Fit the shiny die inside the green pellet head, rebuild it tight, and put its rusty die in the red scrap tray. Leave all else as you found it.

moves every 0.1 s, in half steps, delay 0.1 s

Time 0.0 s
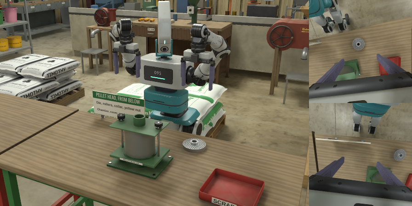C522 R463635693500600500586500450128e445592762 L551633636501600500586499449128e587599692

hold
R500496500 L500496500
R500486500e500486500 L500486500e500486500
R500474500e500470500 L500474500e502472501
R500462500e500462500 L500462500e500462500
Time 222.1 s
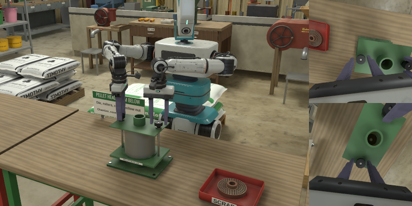C522 R461664619500600500496500400052e442599692 L505662596500600500400500507052e577602616

R498500499500388500500e501502496 L500498500501388498500
R500500500500388500500 L500500500500388500500
R500500500500388500500 L500500500500388500500e501490502
R500500500500388500500 L500500500500388500500
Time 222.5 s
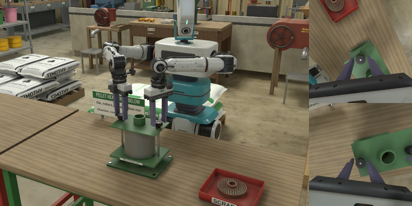C522 R461664619500600500573500431052e442601691 L505662596500600500429500429052e577599616

R500500500500388500500 L498500499500388500500
R500500500499388502500e501502498 L500500500500388500500e499488502
R500500500499388502500 L500500500502388501500
R500500500500388500500 L499498502502388501500e499486504
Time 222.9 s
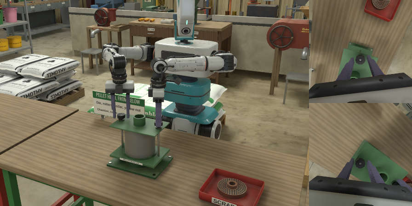C522 R461664619500600500599500510052e442603691 L505662596500600499508499400052e577597617

R500502500502388501500 L500500500502388499500
R500500500500388500500e501502498 L500500500501388498500
R500498500500388500500 L500500500500388500500
R500498500500388500500 L500498500500388500500e500484506
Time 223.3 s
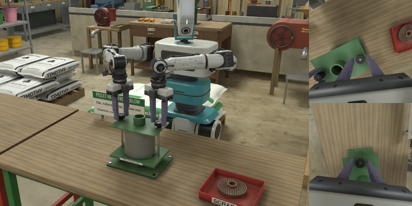C522 R461664619500600500557500582052e442604691 L505662596500600500580500440052e577595618

R500500500500388500500 L500500500500388500500
R500500500500388500500e500500500 L500500500500388500500
R500500500500396500460 L500500500502396501460
R500500500500436500460 L500498500502436501460
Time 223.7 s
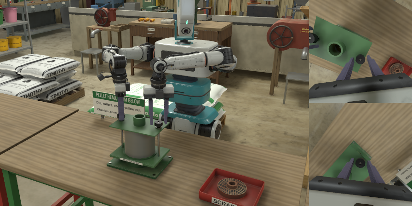C522 R461664619500600500476500597052e442605691 L505662596500600500598500522052e577592619

R500502500500478500460 L500500500500478500460
L500500500500496500460
R500500500500500500460 L500500500500500500465
R500500500500500500490
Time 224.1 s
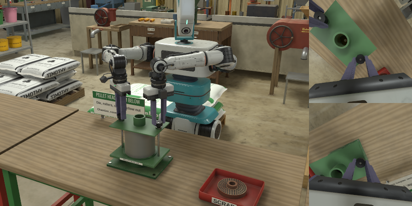C522 R461664619500600500449500586035e442605691 L505662596500600500587500549034e576592619

R500500500500508500490 L500500500500510500500
R500500500500548500490 L500500500500550500500e502500501
R500500500500590500500 L500500500500592500500
R500500500500608500500e499494504 L500500500500610500500
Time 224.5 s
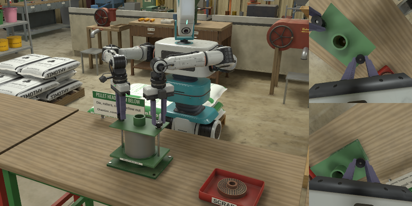C522 R461664619500600500463500593034e442605691 L505662596500600500594500534034e576592619

R500500500500612500500 L502500501499614502500
R499500502500614500500 L502500501499614502500e505510495
R499500502499614502500e499492504 L502500501499614502500
R499500502499612502500 L502500501499614502500
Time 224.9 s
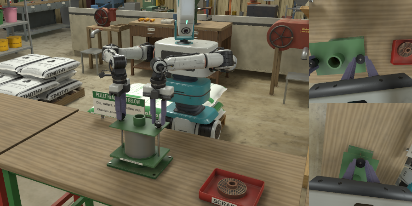C522 R461664618500600500545500589034e442604691 L505662596500600500587500451034e577594618

R499500502500612500500 L502500501499614502500
R499500502500612500500e499492502 L502500501499614502500e505510497
R499500502499614502500 L502502499499614502500
R501500502500614500500 L502502499499614502500
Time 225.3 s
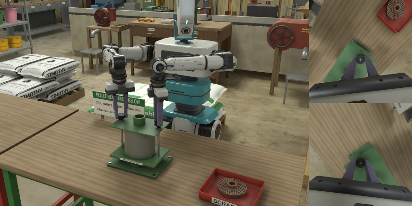C522 R461664618500600500597500525034e442603691 L505662596500600500519500402034e577597617

R501500502500612500500e499490502 L502502499500614500500e502504499
R501500502500612500500 L502502499500614500500
R501500502500612500500 L502502499499614502500
R503500503500612500500 L502502499499614502500
